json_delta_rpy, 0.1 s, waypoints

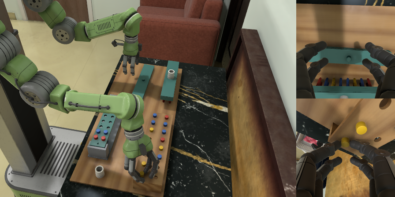R 597 -329 805, 27 -33 -91, 77 64 0, 14, tips 18 -15 147, 18 15 147, -18 16 146, -18 -15 146. L 426 223 823, 0 0 -100, 0 100 0, 71, tips 18 43 146, 18 -43 146, -18 -43 146, -18 43 146. Base. Camera 668 -792 1597, -11 72 -69, 98 18 4

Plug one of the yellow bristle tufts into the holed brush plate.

{"right": {"position": {"x": -0.2, "y": 0.2, "z": 1.1}, "rotation": {"roll": 0.1, "pitch": 0.2, "yaw": -0.3}, "grip": 0.00, "thumb": {"thumb_x": 0.0, "thumb_y": 1.9, "thumb_z": -0.1}, "index": {"index_x": 0.0, "index_y": -2.1, "index_z": -0.1}, "middle": {"middle_x": 0.0, "middle_y": -2.1, "middle_z": 0.5}, "ring": {"ring_x": 0.0, "ring_y": 1.6, "ring_z": 0.5}}, "left": {"position": {"x": 0.1, "y": 0.2, "z": -0.4}, "grip": 0.57, "thumb": {"thumb_x": 0.0, "thumb_y": 0.9, "thumb_z": 0.0}, "index": {"index_x": 0.0, "index_y": -0.3, "index_z": 0.0}, "middle": {"middle_x": 0.0, "middle_y": -0.8, "middle_z": 0.0}, "ring": {"ring_x": 0.0, "ring_y": 0.3, "ring_z": 0.0}}, "base": {"forward": -0.4, "left": -0.3, "turn_left": 0.0}}
